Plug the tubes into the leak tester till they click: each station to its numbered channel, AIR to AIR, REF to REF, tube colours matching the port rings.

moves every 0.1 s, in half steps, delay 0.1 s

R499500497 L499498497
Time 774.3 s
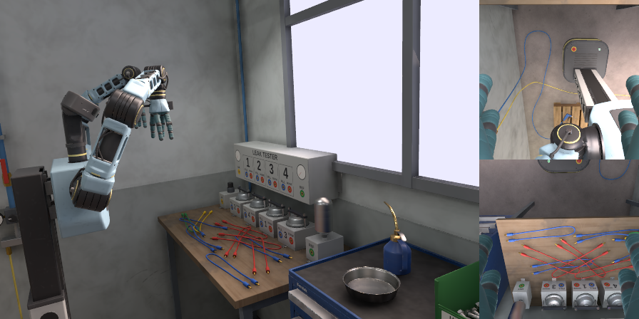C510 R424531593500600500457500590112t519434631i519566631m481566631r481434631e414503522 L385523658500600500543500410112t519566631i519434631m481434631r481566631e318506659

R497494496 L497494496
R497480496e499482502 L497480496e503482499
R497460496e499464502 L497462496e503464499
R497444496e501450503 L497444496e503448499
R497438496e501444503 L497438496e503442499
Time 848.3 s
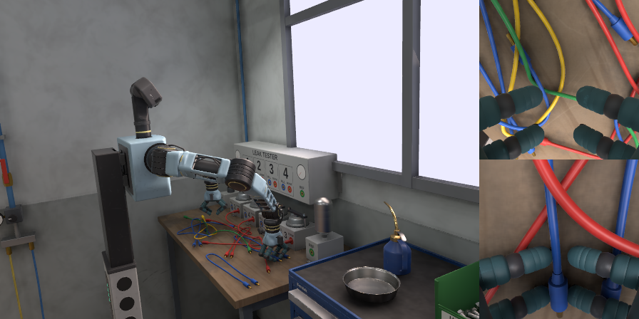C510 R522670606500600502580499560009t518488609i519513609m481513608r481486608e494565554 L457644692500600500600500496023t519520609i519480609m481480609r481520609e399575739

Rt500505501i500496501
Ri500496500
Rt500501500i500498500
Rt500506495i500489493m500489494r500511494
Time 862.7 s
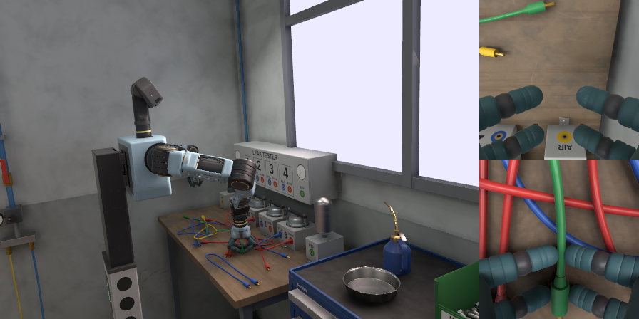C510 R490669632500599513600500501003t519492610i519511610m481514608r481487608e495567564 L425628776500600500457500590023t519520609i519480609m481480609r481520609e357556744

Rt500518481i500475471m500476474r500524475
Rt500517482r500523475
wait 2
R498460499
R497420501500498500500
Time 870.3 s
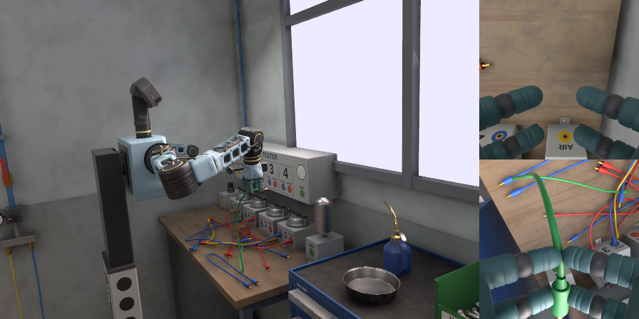C510 R504591570500597524484476596000t519494608i519510608m481513608r481489607e449555506 L426627776500600500457500590023t519520609i519480609m481480609r481520609e358556744

R538656518476476495500
R572646530478478496500
R594638539478478496500
R607630545480480495500
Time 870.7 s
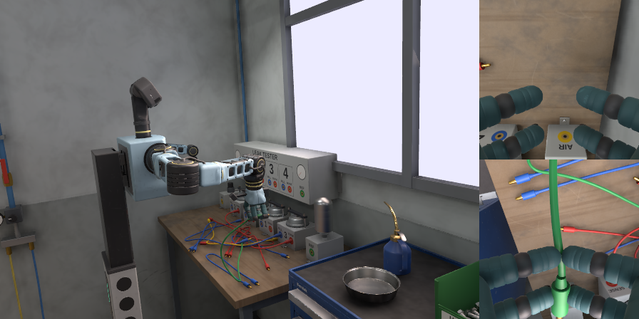C510 R507616571500599512471489595000t519494608i519510608m481513608r481489607e456554509 L425627776500600500457500590023t519520609i519480609m481480609r481520609e358556744

R611628547482480496500e635510601
R612626550487482496500
R612622548492484494500
R607616545496486494500
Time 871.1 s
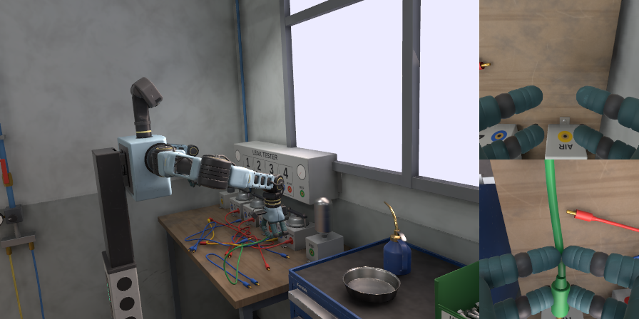C510 R524637578499600502460498592000t519494608i519510608m481513608r481489607e477555523 L426628776500600500457500590023t519520609i519480609m481480609r481520609e358556744

R598608541501488494500
R583598536
R567582532
R544556524502498496500
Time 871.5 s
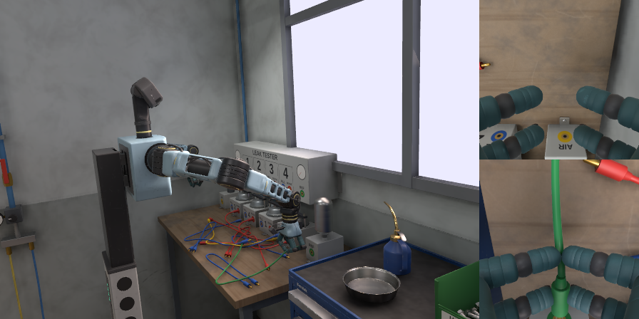C510 R539655585500600500454500589000t519494608i519510608m481512608r481489607e489562540 L426628776500600500457500590023t519520609i519480609m481480609r481520609e358556744

hold
hold
hold
hold
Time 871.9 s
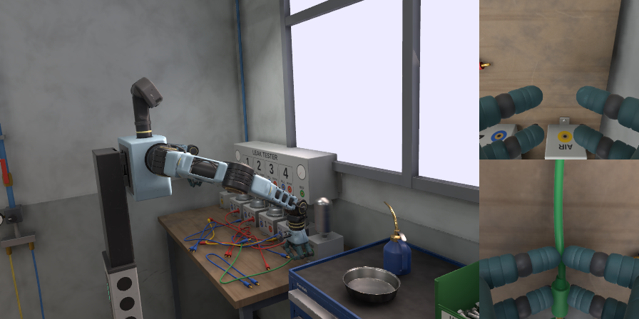C510 R544662588500600501453500588000t519494607i519510608m481512608r481489607e492567548 L426628776500600500457500590023t519520609i519480609m481480609r481520609e358556744

hold
R500498500501500498500
hold
R503498499498500499500
R509496500496500503500
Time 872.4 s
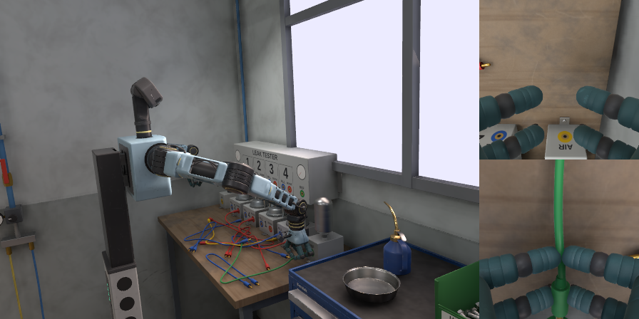C510 R545662588501600501453500588000t519494607i519510608m481512608r481489607e492567548 L426628776500600500457500590023t519520609i519480609m481480609r481520609e358556744

R513496504
R514498507
R514498507
R514498507
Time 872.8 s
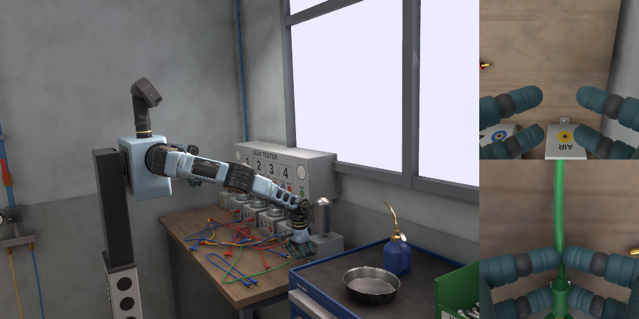C510 R547662588500600499453500588000t519494607i519510608m481512608r481489607e492567550 L426628776500600500457500590023t519520609i519480609m481480609r481520609e358556744

R515498505
R514498507
R514498507
R516498508
